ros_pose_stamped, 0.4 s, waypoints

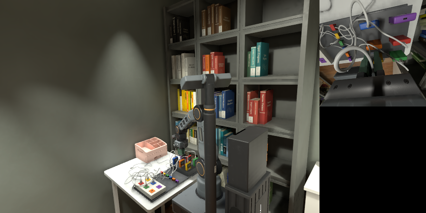R 376 -118 162, 6 0 -100, 0 -100 0, 10. Base. Camera -495 832 762, 74 -65 -18, -67 -74 -6
pose: {position: {x: 0.3756, y: -0.1176, z: 0.1625}, orientation: {x: -1.000, y: 0.002, z: -0.029, w: 0.002}}
gripper: {position: 0.0101}
base: {forward: 0.0000, left: 0.0000, turn_left: 0.000}

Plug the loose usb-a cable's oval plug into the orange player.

pose: {position: {x: 0.3726, y: -0.1202, z: 0.1536}, orientation: {x: -1.000, y: 0.002, z: -0.030, w: 0.001}}
gripper: {position: 0.0008}
